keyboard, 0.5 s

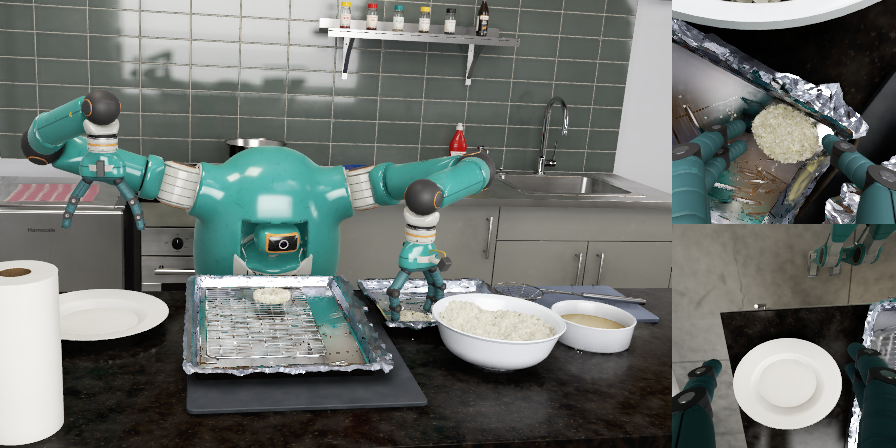R -458 397 1506, 0 100 -1, 99 0 17, 126, tips 0 -75 146, 12 74 147, -12 74 147. L 187 531 1439, 0 100 0, -81 0 -59, 78, tips 0 48 146, 12 -48 147, -12 -47 147. Camera 565, 1 24 97, 100 -5 0

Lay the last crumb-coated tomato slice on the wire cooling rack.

L> f10
